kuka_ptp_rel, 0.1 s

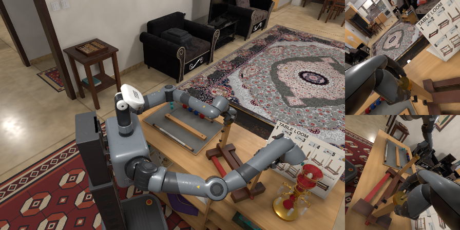R joints 74 47 -29 52 99 -105 -68, 664 -264 293, 1 1 -100, -5 100 1, 32, tips 16 23 123, 26 73 125, 6 71 124, -13 41 58. L joints 81 40 -61 95 52 -100 87, 656 57 294, 0 1 -100, -91 -40 0, 33, tips 17 -23 123, 26 -72 125, 6 -72 125, -13 -41 57. Torso joints 569. Base. Camera 4 -766 1223, 25 70 -66, 95 -32 2

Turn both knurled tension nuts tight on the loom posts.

R: PTP_REL {A1 -0.47, A2 0.31, A3 0.22, A4 0.95, A5 -0.01, A6 0.62, A7 1.26}
R: GRIP(17.2)
R: SET_thumb({thumb_x -0.1, thumb_y -1.5, thumb_z 0.3})
R: SET_index({index_x 1.0, index_y 0.8, index_z 0.2})
R: SET_middle({middle_x 0.0, middle_y 1.0, middle_z 0.2})
R: SET_ring({ring_x -0.1, ring_y 0.8, ring_z -0.9})
L: PTP_REL {A1 -0.13, A2 0.30, A3 0.20, A4 0.41, A5 0.13, A6 0.43, A7 -0.81}
L: GRIP(17.5)
L: SET_index({index_x 0.0, index_y -1.3, index_z 0.2})
